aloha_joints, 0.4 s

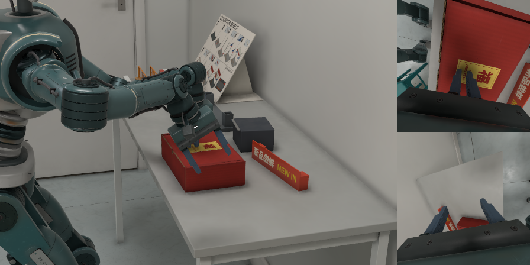R joints 114 81 -122 129 -115 64 -36, 429 -329 962, 48 0 -88, -88 0 -48, 75. L joints 47 -1 -45 82 33 -115 142, 471 -1 873, 0 0 -100, 100 3 0, 12. Torso joints 396. Base. Camera -6 -1733 1594, 26 90 -36, 96 -27 1
[0.815, -0.025, -0.784, 1.425, 0.581, -2.007, 2.481, 0.11, 1.995, 1.417, -2.123, 2.254, -2.008, 1.109, -0.626, 0.68, 0.396, 0.000, 0.000, 0.000]

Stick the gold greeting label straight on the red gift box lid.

[0.895, 0.025, -0.855, 1.452, 0.717, -2.008, 2.571, 0.47, 1.992, 1.416, -2.125, 2.254, -2.012, 1.106, -0.623, 0.68, 0.397, 0.000, 0.000, 0.000]
